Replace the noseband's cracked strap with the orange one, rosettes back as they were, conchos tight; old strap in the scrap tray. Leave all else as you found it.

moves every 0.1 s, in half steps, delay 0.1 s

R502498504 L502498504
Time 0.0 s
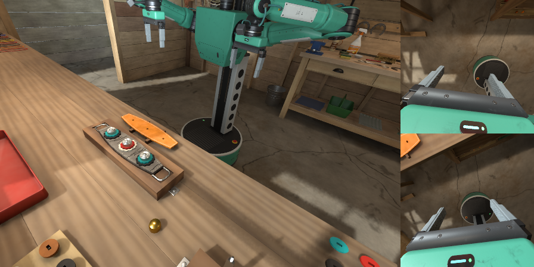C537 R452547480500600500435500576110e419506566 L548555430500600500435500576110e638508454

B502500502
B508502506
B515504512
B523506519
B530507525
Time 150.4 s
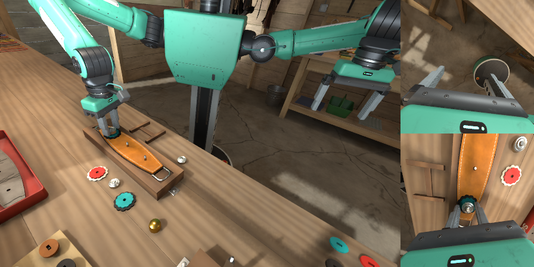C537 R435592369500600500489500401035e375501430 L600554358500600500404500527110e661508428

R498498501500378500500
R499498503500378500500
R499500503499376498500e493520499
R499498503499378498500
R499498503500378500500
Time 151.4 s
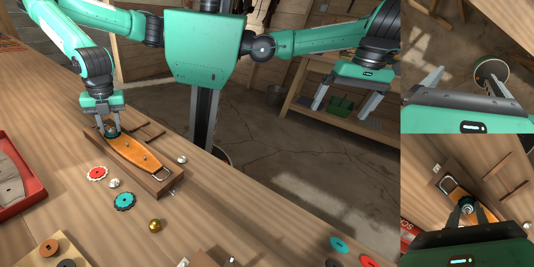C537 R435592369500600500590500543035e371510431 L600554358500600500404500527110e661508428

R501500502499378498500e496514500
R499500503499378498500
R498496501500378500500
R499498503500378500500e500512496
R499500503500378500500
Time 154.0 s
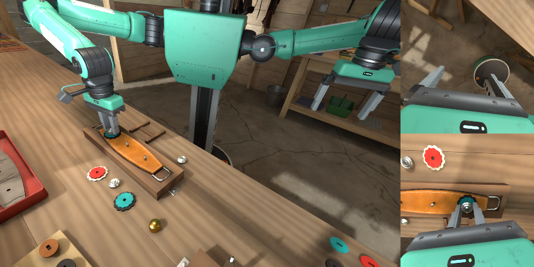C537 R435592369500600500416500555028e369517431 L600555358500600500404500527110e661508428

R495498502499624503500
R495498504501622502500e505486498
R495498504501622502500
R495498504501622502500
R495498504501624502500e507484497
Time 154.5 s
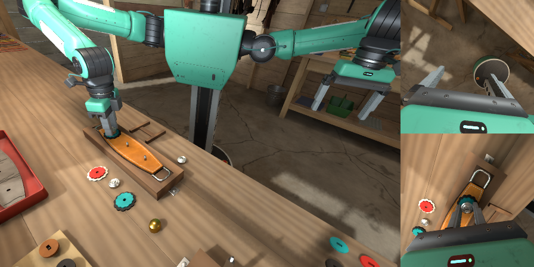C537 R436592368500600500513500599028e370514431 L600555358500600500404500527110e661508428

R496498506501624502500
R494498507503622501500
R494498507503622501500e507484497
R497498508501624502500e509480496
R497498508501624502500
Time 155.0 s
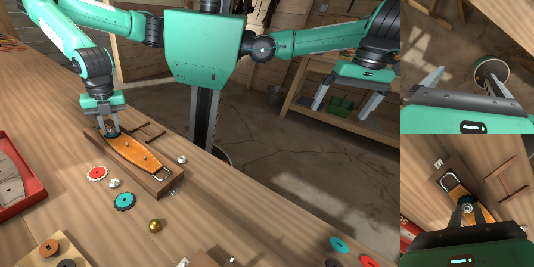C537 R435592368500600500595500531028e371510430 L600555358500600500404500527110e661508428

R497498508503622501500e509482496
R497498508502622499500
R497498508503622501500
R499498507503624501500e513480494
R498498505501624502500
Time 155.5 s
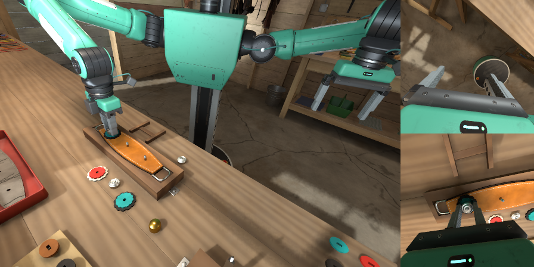C537 R435592368500600500561500421028e374505430 L600555358500600500404500527110e661508428

R498498505501622502500
R498498505503622501500e514478496
R498498505502614499510
R498498505500574500507
hold
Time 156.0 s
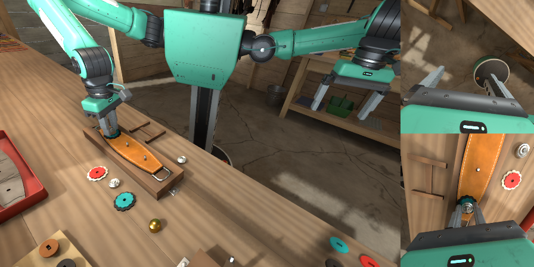C537 R435593369501600500467500406036e376500430 L600555358500600500404500527110e661508428

hold
hold
hold
R499498503500500500500
R499498503500492500500
R499500503500450500500
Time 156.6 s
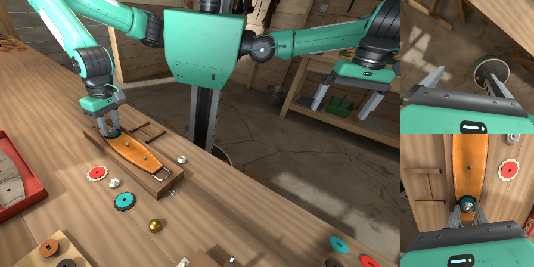C537 R435592369500600500456500410035e376499430 L600554358500600500404500527110e661508428

R499500503500406500500
R499500503500382500500e492520497
R498498501500378500500
R499498503500378500500
R499500503499378498500e491522500
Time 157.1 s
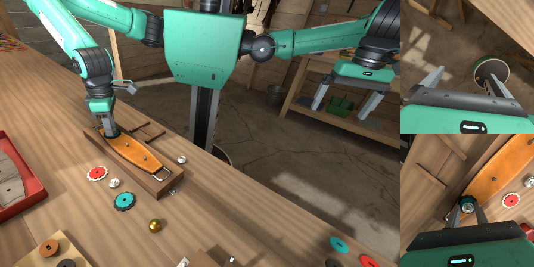C537 R435592369500600500533500406035e374503430 L600554358500600500404500527110e661508428

R499498503499378498500
R499498503500376500500
R499498503500376500500e497518497
R499500503500378500500
R499498503499378498500
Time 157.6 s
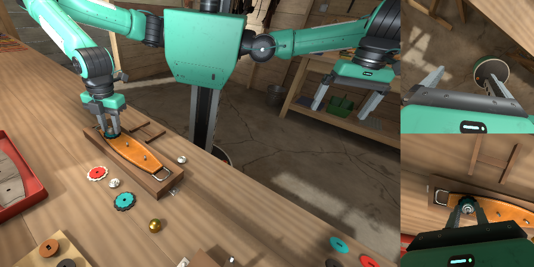C537 R435592369500600500599500489035e372509430 L600554358500600500404500527110e661508428

R499498503499378498500e496516500
R498498501499378498500
R499500503500376500500
R499500503500378500500e498514496
R499498503500378500500
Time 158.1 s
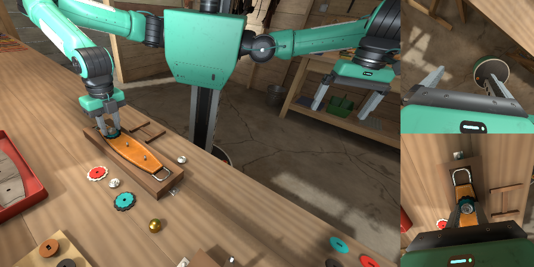C537 R435592369500600500543500590035e370514431 L600554358500600500404500527110e661508428

R499498503499378498500e499510498
R499500503499376498500
R498498501500378500500
R499498503500378500500e500514496
R501498502500378500500
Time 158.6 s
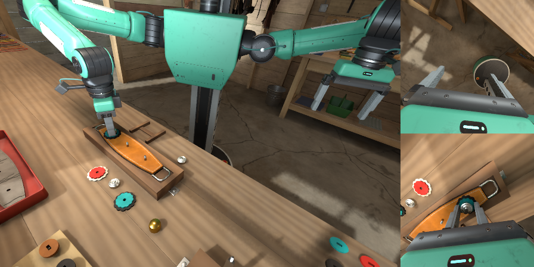C537 R435592369500600500447500585035e369516431 L600554358500600500404500527110e661508428

R499498503500378500500e499508498
R499500503500376500500
R499498503499376498500
R499498503499378498500e501510497
R498498501500386500465
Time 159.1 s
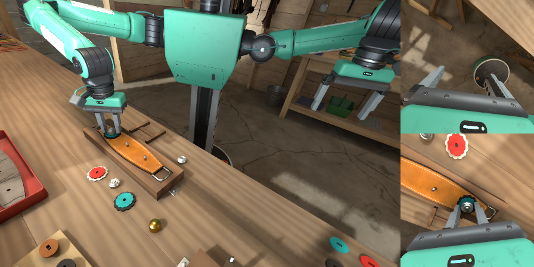C537 R435592369500600500401500488035e368519431 L600554358500600500404500527110e661508428

R499498503500428500500
R499500503500472500500
hold
hold
hold
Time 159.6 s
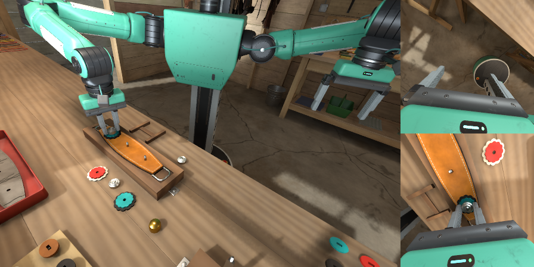C537 R435592369500600500422500438028e368520431 L600554358500600500404500527110e661508428

R499500503500550500500
R499500503500600500500e507490495
R499500503500622500500
R499500503500622500500
R499500503500622500500e507492495
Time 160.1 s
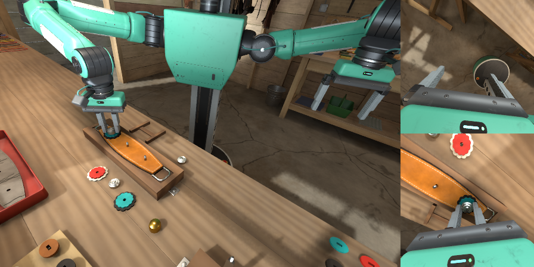C537 R435592369500600500400500502028e369519431 L600554358500600500404500527110e661508428

R496500502501622502500
R496500502501624502500e504486498
R496500502501624502500
R496500502501624502500
R495500504501622502500e504488498
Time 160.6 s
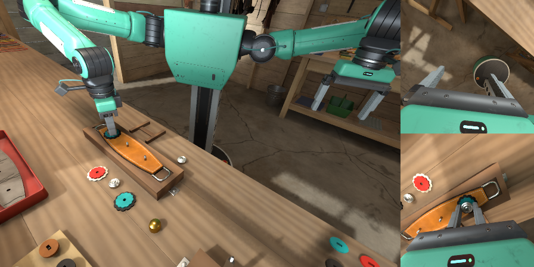C537 R436592369500600500459500591028e369516431 L600555358500600500404500527110e661508428

R495500504501622502500
R495500504501622502500e507484497
R495500504501624502500
R496500506501624502500
R496500506501622502500e505486498
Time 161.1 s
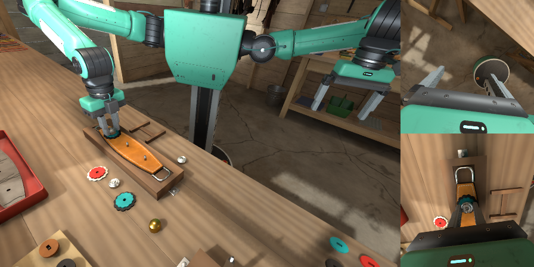C537 R435592368500600499572500569028e371512431 L600555358500600500404500527110e661508428

R496500506503622501500
R496500506503624501500e509482496
R497500508501624502500
R497500508501622502500
R496500506503622501500e509482496
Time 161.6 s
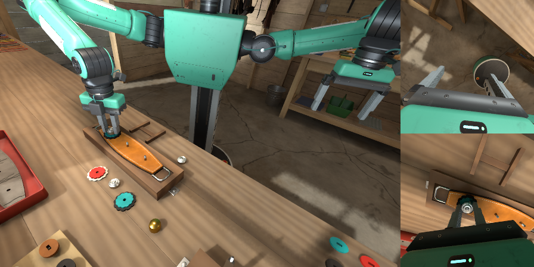C537 R435592368500600499597500475028e372509430 L600555358500600500404500527110e661508428

R496500506503622501500
R498500505501624502500
R498500505501624502500e511480495
R498500505501622502500
R498500505503622501500
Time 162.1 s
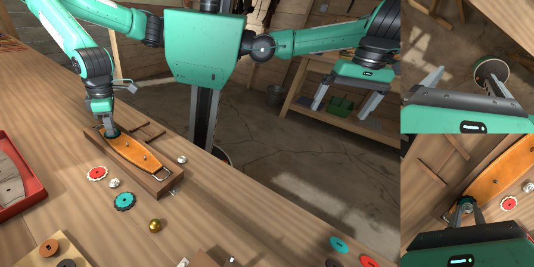C537 R435593368500600499520499402027e374504430 L600554358500600500404500527110e661508428

R498500505502614499510e514480496
R498500505502572499508
R498500505501528502500
hold
R499496503500500500500
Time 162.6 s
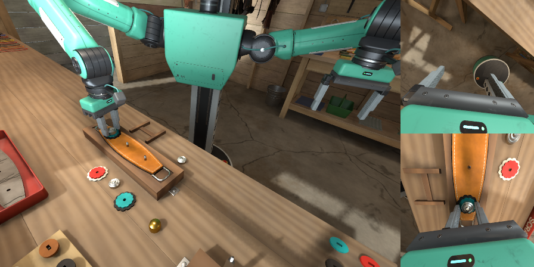C537 R435593369500600500455500411036e376500430 L599554358500600500404500527110e661508428

hold
R498498501
hold
hold
R499498503500456500500
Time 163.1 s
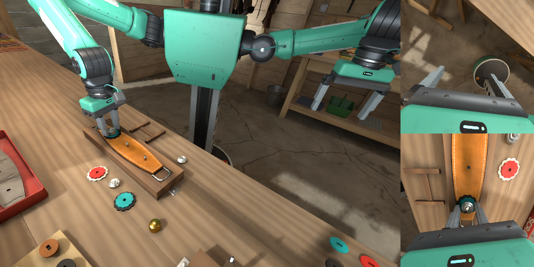C537 R435593369500600500455500411036e376500430 L600554358500600500404500527110e661508428

R499498503500412500500
R499500503499394498500
R499500503499394498500e493520499
R499500503500392500500
R501498502500392500500
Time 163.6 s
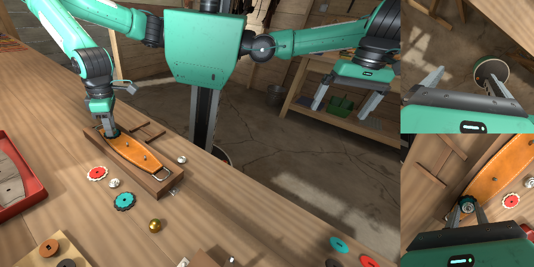C537 R435593369500600500533500406036e374504430 L599554358500600500404500527110e661508428

R499498503500392500500
R499498503499394498500e494514501
R499500503499394498500
R499498503499392498500
R499500503500392500500e497514497
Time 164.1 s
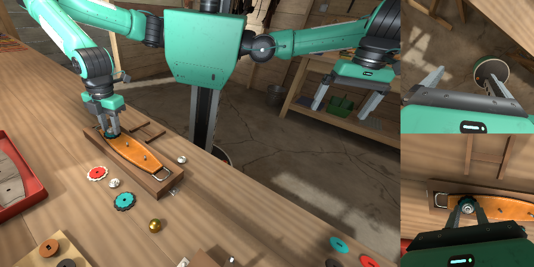C537 R435593369500600500597500475036e372508430 L600554358500600500404500527110e661508428

R499500503500392500500
R498498501500392500500
R499498503499392498500e496514500
R499498503499394498500
R499498503499394498500
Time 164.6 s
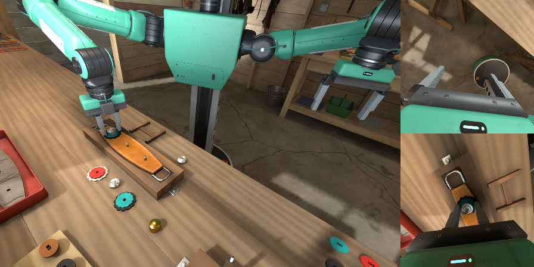C537 R435593369500600500567500574036e371512430 L600554358500600500404500527110e661508428

R499500503500392500500e497512499
R499500503500400500500
R499498503500436500500
hold
hold
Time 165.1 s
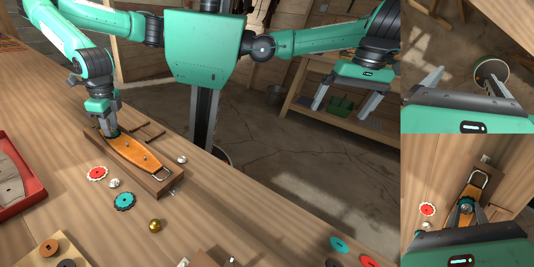C537 R435593369500600500506500600036e370515431 L600554358500600500404500527110e661508428

R499498503500500500465
hold
hold
R500500504
hold
hold
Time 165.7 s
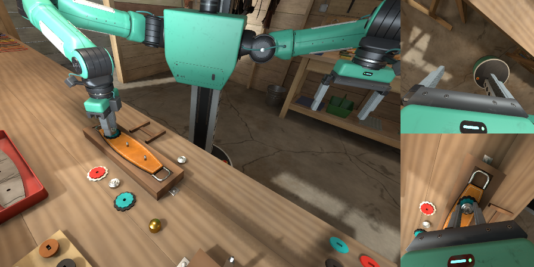C537 R435593369499600500506500600028e370515431 L600554358500600500404500527110e661508428

hold
R500500504500550500500
R500500504500600500500e505488498
R500500504500622500500
R500500504500624500500
R499500503500624500500e505486498
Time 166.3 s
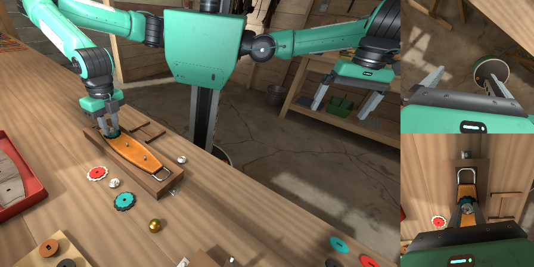C537 R435593369500600500559500581028e370513431 L600554358500600500404500527110e661508428

R499500503500622500500
R499500503501622502500
R497500503501624502500e509482496
R497498503501624502500
R497498503501622502500
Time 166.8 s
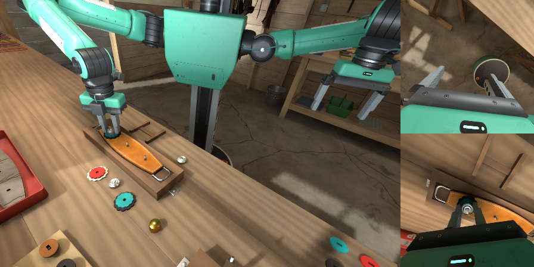C537 R435593369500600500598500482028e372509430 L600555358500600500404500527110e661508428

R496498502501622502500e511482495
R495498502501624502500
R495498504501622502500e515480494
R495498504501616502500
R495498504501574502500
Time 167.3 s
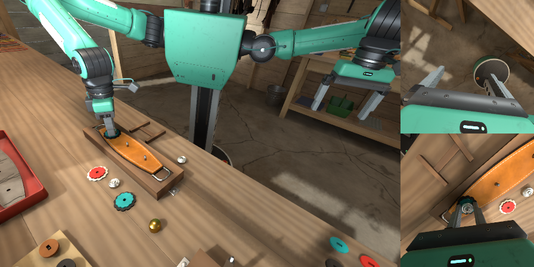C537 R435593369500600500517499401028e374503430 L600555358500600500404500527110e661508428

R498498505502530499500
hold
hold
R500498504501502502513
hold
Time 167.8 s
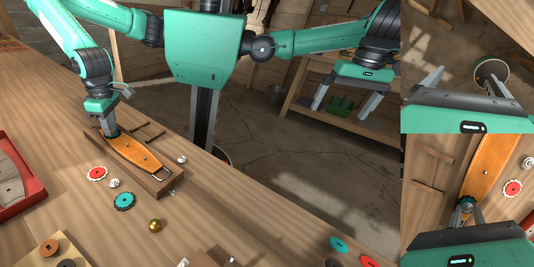C537 R435593369501600500495500400027e374503430 L600554358500600500404500527110e661508428

hold
hold
hold
hold
R499494503
R499486503
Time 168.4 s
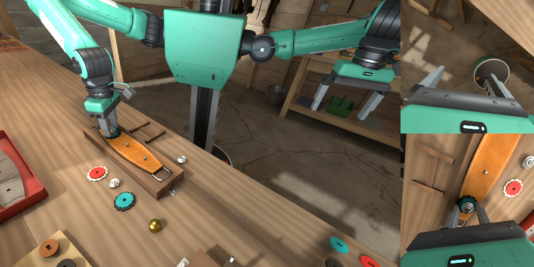C537 R435593369500600500494500400040e375503430 L600554358500600500404500527110e661508428

R499478503
R498474501499496498523
R498478496499476498500
R498484490500452500500e504502494
R498490481500424500500e507508486
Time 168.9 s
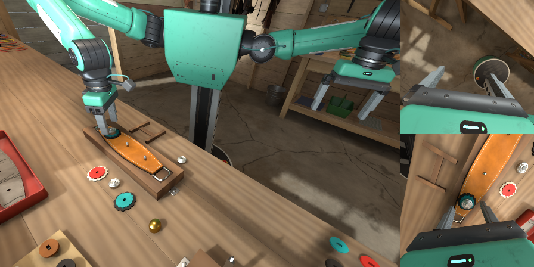C537 R435587368500600500506500400063e374501431 L600554358500600500404500527110e661508428

R500492474500402500500e507516482
R501494467500390500500e507524477
R500496461500388500500e510526474
R500496454499388498500e514526472
R500498450499388498500e516526471
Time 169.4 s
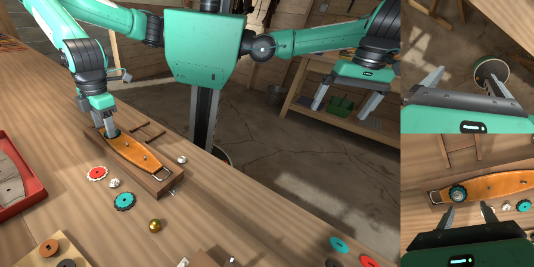C537 R435586359500600501583501444063e376505427 L600554358500600500404500527110e661508428

R501498447499388498500
R501500447498388501500
R500506450498388501500
R500512450499388498500
R500518454499388498500e524528470
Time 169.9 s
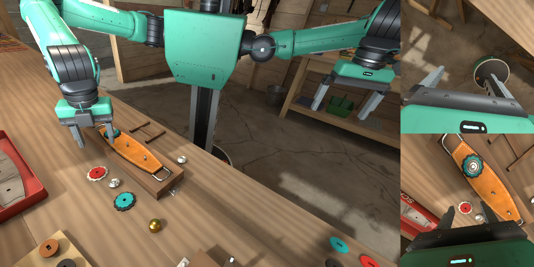C537 R435587345499600500591500542063e381513419 L600554358500600500404500527110e661508428

R499522463499388498500
R500524474498388501500
R498528481498388501500
R500528489499388498500
R499524494499388498500e505524491
